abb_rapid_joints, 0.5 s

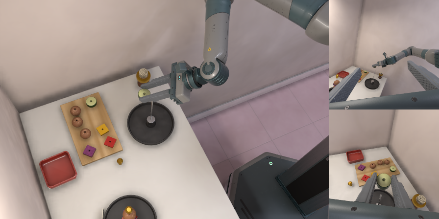R joints 67 78 -92 131 16 -80 -78, 559 -518 242, 66 -44 -61, -55 -83 -1, 39. L joints 29 34 1 139 -74 68 9, 428 95 524, 12 -99 -7, -91 -14 38, 128. Torso joints 894. Camera 859 -3 1285, -28 -37 -89, -86 50 6
T_ROB_R: MoveAbsJ [66.9,78.4,-92.3,131.1,15.8,-79.8,-77.9], vmax, fine, tool0;
T_ROB_R: g_MoveTo 38.7;
T_ROB_L: MoveAbsJ [29.3,33.8,0.6,138.7,-74.4,67.7,8.7], vmax, fine, tool0;
T_ROB_L: g_MoveTo 128.0;
Set_torso [894.1];

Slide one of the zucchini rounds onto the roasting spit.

T_ROB_R: MoveAbsJ [65.2,77.5,-92.8,135.3,14.4,-85.3,-75.1], vmax, fine, tool0;
T_ROB_R: g_MoveTo 36.2;
